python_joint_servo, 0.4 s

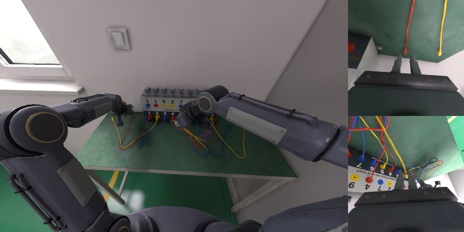R joints -22 9 16 100 -15 50 -5, 424 5 970, 39 41 -82, -72 69 1, 11. L joints -8 21 -18 91 -22 32 11, 594 332 857, 56 9 -82, -17 99 0, 22. Torso joints 313. Base. Camera 56 6 1334, 75 5 -66, 6 -100 0
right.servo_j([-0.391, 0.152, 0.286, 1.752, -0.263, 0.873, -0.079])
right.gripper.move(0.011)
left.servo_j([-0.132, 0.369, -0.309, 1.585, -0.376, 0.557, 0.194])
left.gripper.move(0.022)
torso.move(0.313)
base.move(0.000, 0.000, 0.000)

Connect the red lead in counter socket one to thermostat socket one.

right.servo_j([-0.775, 0.477, 0.091, 1.406, -0.690, 1.079, 0.807])
right.gripper.move(0.000)
left.servo_j([-0.127, 0.380, -0.310, 1.586, -0.376, 0.544, 0.195])
